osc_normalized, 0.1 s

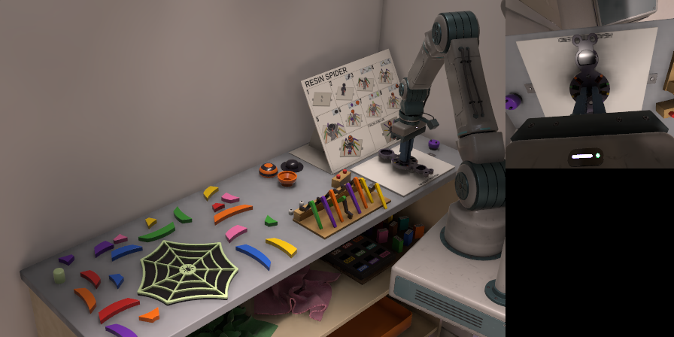R 427 -347 51, 0 0 -100, 17 99 0, 9. Base. Camera -400 1453 1108, 54 -68 -50, -78 -62 0

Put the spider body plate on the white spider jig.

[0.000, 0.000, 0.000, -0.005, -0.003, 0.000, 1.00, 0.000, 0.000, 0.000]
